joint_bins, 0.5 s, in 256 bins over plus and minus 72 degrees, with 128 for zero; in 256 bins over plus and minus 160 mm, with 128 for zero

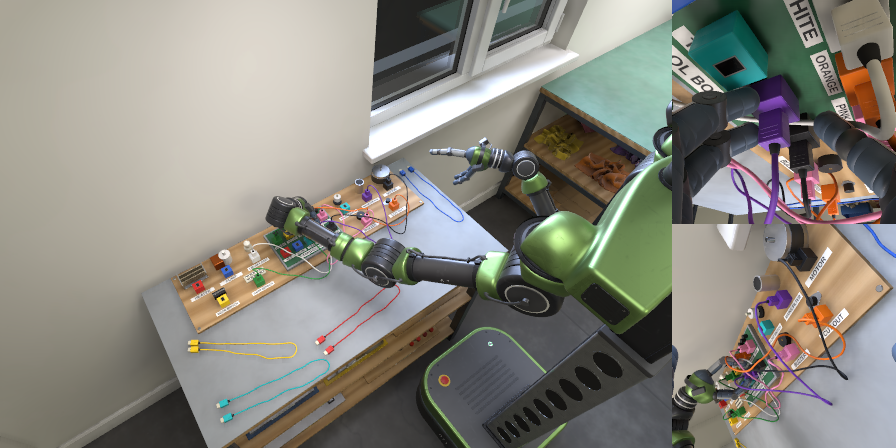R joints -7 -2 136 39 -50 144, 563 -68 1026, 68 37 -63, -44 -47 -76, 126, tips 0 -75 146, 12 74 146, -12 74 146. L joints 23 50 45 49 -86 135, 704 355 862, -18 -41 -90, 86 -51 6, 32, tips 0 27 146, 12 -23 147, -12 -21 146. Torso joints 537. Base. Camera -43 768 1995, 51 -33 -79, -57 -82 -2

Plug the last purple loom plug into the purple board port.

128 128 128 128 128 128 255 128 128 128 128 128 128 128 128 128 128 127 131 128 127 129 59 128 123 128 128 131 128 128 128 128 128 128 128 128
